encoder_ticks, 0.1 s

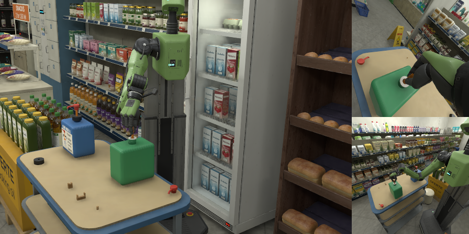R joints 27 20 108 -103 33, 563 -316 231, 2 1 -100, 80 -59 1, 0, tips 17 37 124, 17 56 125, 6 45 63, -10 43 55. Torso joints 846. Base. Camera 2187 -602 801, -92 27 -29, 28 96 2
2356,2280,3271,881,2421,0,17,37,124,17,56,125,6,45,63,-10,43,55,846,0,0,2048

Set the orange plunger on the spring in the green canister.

2355,2283,3272,880,2426,0,20,62,113,21,31,113,6,45,62,-10,42,56,846,0,0,2048
